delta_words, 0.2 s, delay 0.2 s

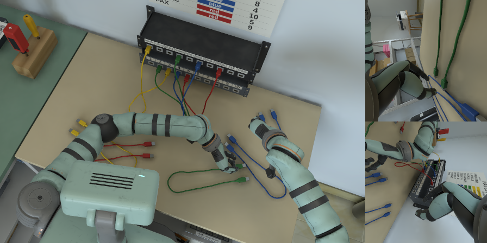R 274 975 445, 43 74 51, -76 0 65, 14, tips 13 21 105, 13 58 106, 5 37 62. L 214 1167 391, 73 67 13, -18 1 98, 14, tips 13 -21 105, 13 -58 105, 5 -37 62. Base. Camera 1219, 3 91 42, 100 -3 0

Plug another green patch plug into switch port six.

R right 0 close 1t501499500i500500500m500500500 L down 8 near 1 tipaway 1 cw 1 close 1t500500500i500500499m500500500
